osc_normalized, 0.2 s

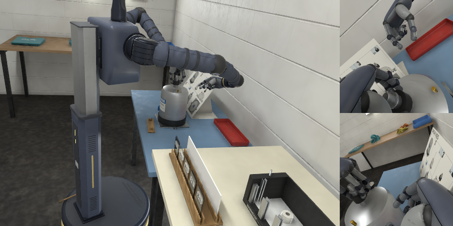R 553 -82 992, -73 46 -50, 54 84 0, 16, tips 15 25 124, 16 68 126, 6 44 74, -10 40 66, -21 39 60. L 457 38 995, -1 1 -100, -94 34 1, 34, tips 16 -22 124, 24 -70 126, 6 -71 125, -10 -40 60, -21 -40 54. Base. Camera -510 -1206 1502, 55 72 -42, 82 -56 10

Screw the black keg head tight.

[0.000, 0.000, 0.000, 0.000, 0.000, 0.000, 0.68, 0.000, 0.000, 0.000, 0.000, 0.000, 0.000, 0.000, 0.000, 0.000, 0.000, 0.000, 0.000, 0.000, 0.000, 0.000, -0.005, -0.001, -0.004, -0.004, 0.000, -0.558, 0.60, 0.000, 0.000, 0.000, 0.000, 0.000, 0.000, 0.000, 0.000, 0.000, 0.000, -0.003, -0.010, -0.002, 0.000, -0.006, 0.000, 0.000, 0.000]
